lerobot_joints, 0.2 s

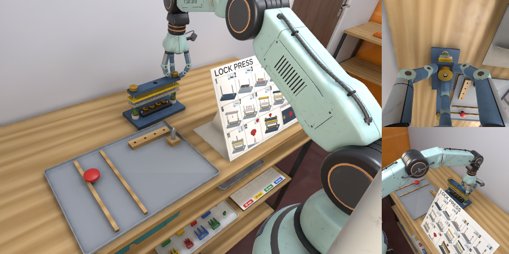R joints 8 55 46 1 74 -167, 667 -88 150, 0 1 -100, -93 36 0, 35, tips 0 -26 147, 22 13 147, -22 12 147. Torso joints 309. Base. Camera -29 428 612, 57 -52 -64, -61 -79 9
{"j1.pos": 7.6, "j2.pos": 55.0, "j3.pos": 45.9, "j4.pos": 1.0, "j5.pos": 74.1, "j6.pos": -166.8, "grip.pos": 24, "thumb_x.pos": 0.0, "thumb_y.pos": -25.7, "thumb_z.pos": 147.1, "index_x.pos": 22.0, "index_y.pos": 12.9, "index_z.pos": 147.0, "middle_x.pos": -21.8, "middle_y.pos": 12.2, "middle_z.pos": 146.8, "t1.pos": 309.2, "forward.pos": 0.0, "left.pos": 0.0, "turn_left.pos": 0.0}

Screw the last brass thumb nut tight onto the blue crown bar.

{"j1.pos": 7.6, "j2.pos": 55.0, "j3.pos": 45.9, "j4.pos": 1.0, "j5.pos": 74.1, "j6.pos": -166.7, "grip.pos": 19, "thumb_x.pos": 0.0, "thumb_y.pos": -19.7, "thumb_z.pos": 147.1, "index_x.pos": 17.0, "index_y.pos": 9.9, "index_z.pos": 147.0, "middle_x.pos": -16.8, "middle_y.pos": 9.2, "middle_z.pos": 146.8, "t1.pos": 309.2, "forward.pos": -0.1, "left.pos": 0.0, "turn_left.pos": 0.0}
